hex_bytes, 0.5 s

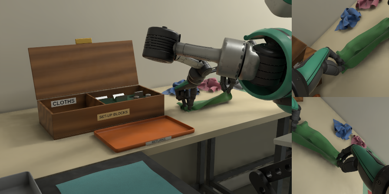R 367 379 1427, 1 100 0, -58 1 81, 0, tips 17 45 122, 24 58 125, 6 55 123, -10 43 56, -22 42 51. L 172 417 1324, -1 100 2, 47 3 -88, 0, tips 16 -37 125, 25 -51 126, 9 -52 124, -10 -41 58, -22 -41 52. Base. Camera 434, 0 27 96, 100 1 0

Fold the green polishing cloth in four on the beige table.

7D590B612801801849FFF80080080080080080080080080080080080080080080080C7825657AC80F7C5FFF80080080080080080080080D7FC7F47F67FA7FC7F47F5800800800
